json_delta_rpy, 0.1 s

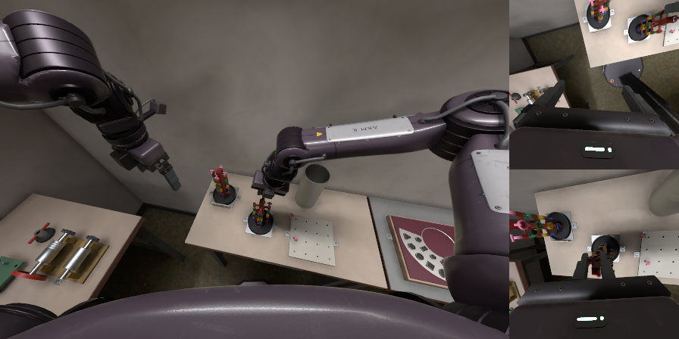R 450 -39 216, 21 17 -96, -18 -96 -21, 21. L 394 241 404, 0 0 -100, -50 -87 0, 110. Base. Camera 132 0 755, 62 -1 -78, -2 -100 0

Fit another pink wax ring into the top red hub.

{"right": {"position": {"x": -0.8, "y": -0.9, "z": -2.6}, "rotation": {"roll": -1.0, "pitch": 0.6, "yaw": 0.0}, "grip": 0.18}}
